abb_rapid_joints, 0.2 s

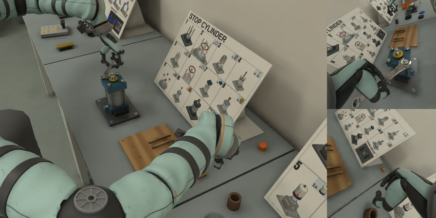R joints 63 77 -62 90 94 -49 24, 583 -343 109, 0 0 -100, 94 34 0, 6, tips 15 26 91, 15 53 92, 6 36 62. L joints 60 65 -50 105 109 -75 34, 485 181 122, -30 -7 -95, -74 64 19, 3, tips 15 -26 91, 15 -47 92, 5 -37 52. Torso joints 234. Camera 221 -711 687, 36 68 -64, 88 -47 0
T_ROB_R: MoveAbsJ [62.8,76.6,-62.2,90.4,94.1,-49.4,24.2], vmax, fine, tool0;
T_ROB_R: g_MoveTo 6.4;
T_ROB_R: Set_thumb [15.1,25.6,90.5];
T_ROB_R: Set_index [14.8,53.1,91.8];
T_ROB_R: Set_middle [5.6,36.1,62.5];
T_ROB_L: MoveAbsJ [60.1,64.9,-50.3,104.7,109.1,-75.5,34.1], vmax, fine, tool0;
T_ROB_L: g_MoveTo 3.4;
T_ROB_L: Set_thumb [14.5,-26.5,90.9];
T_ROB_L: Set_index [15.4,-47.5,91.8];
T_ROB_L: Set_middle [5.2,-37.4,52.5];
Set_torso [234.2];

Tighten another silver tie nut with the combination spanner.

T_ROB_R: MoveAbsJ [62.7,76.6,-62.2,90.4,94.1,-49.3,24.1], vmax, fine, tool0;
T_ROB_R: g_MoveTo 6.2;
T_ROB_R: Set_thumb [14.9,24.8,90.4];
T_ROB_R: Set_middle [5.6,36.2,62.6];
T_ROB_L: MoveAbsJ [60.5,64.2,-50.4,103.9,109.9,-76.1,32.6], vmax, fine, tool0;
T_ROB_L: g_MoveTo 0.4;
T_ROB_L: Set_thumb [15.5,-32.9,88.2];
T_ROB_L: Set_index [16.7,-43.5,89.8];
T_ROB_L: Set_middle [5.2,-37.4,52.4];
